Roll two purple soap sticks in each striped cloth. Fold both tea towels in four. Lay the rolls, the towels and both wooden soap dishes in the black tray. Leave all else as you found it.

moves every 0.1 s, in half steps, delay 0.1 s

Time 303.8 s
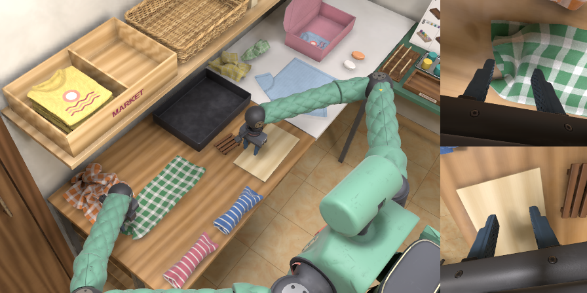C552 R545891546500600500420500560042e667819574 L422908465500600500555500584051e424806347

R501498499
hold
L500498500500498500500
L499500501501488499500
L497504503504476499493
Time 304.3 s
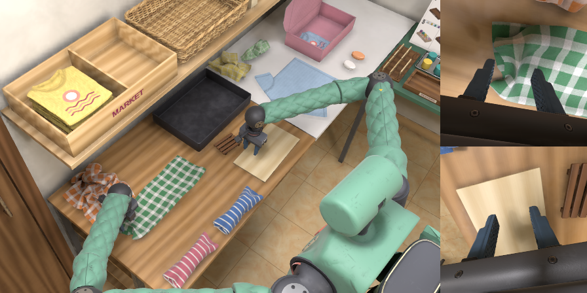C552 R545891547500600500420500560042e667818574 L422908465500600500554500584051e424805347

L497508503504470499500
L499510501504470499491
L500512500504476499500
L500514500504486499500
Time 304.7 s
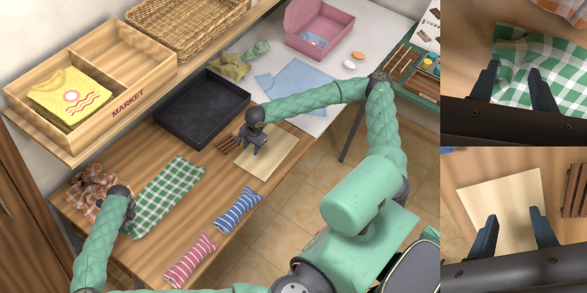C552 R545891547500600500420500560042e667818574 L421911466501600502536497593042e424807347

L501520499501494499500
L501522499
L501514499
hold
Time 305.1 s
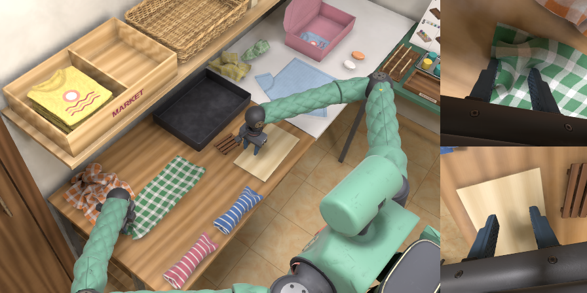C552 R545891547500600500420500560042e667818574 L421915466501600503532496595042e425810347

hold
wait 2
L500498497
L501500499
L501502499
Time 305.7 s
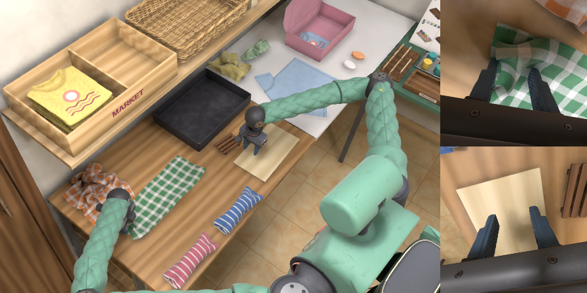C552 R545891547500600500420500560042e667818574 L421915466501600503532496595042e425810347

L501504499
L500504497
L501504499
L501504499500500500494
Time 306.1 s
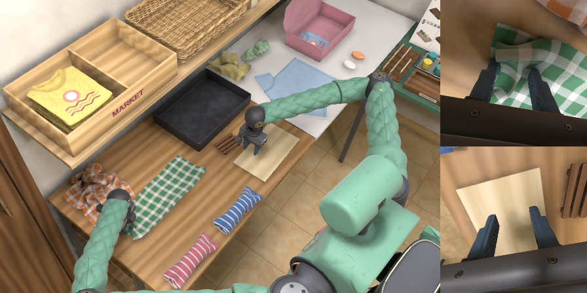C552 R545891547500600500420500560042e667818574 L421916466501600503532496595042e425811347

L503504500
L503504500500500500490
L503504503
L503504503501500501490
